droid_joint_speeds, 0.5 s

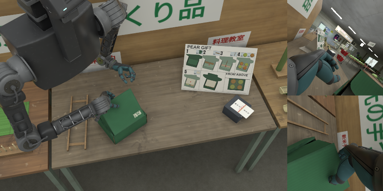R joints 6 16 -78 105 47 -64 -122, 85 149 995, 17 61 -77, -99 9 -15, 52, tips 15 14 124, 20 83 125, 4 79 125, -12 75 122. L joints -50 37 -47 73 65 92 52, 12 320 971, 86 -42 -28, -47 -87 -14, 18, tips 15 -30 125, 24 -64 126, 7 -63 125, -10 -40 66. Torso joints 646. Base. Camera 890 -322 2349, -44 37 -82, 69 73 -4

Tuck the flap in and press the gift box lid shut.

[-0.05, 0.01, -0.10, 0.02, -0.32, 0.08, 0.07, 0.62, 0.000, 0.000, 0.000, 0.000, 0.000, 0.000, 0.000, 0.000, 0.000, 0.000, 0.000, 0.000, 0.00, 0.00, 0.00, 0.00, 0.00, 0.00, 0.00, 0.81, 0.000, 0.000, 0.000, 0.000, 0.000, 0.000, 0.000, 0.000, 0.000, 0.000, 0.000, 0.000, 0.000, 0.000, 0.000, 0.000]
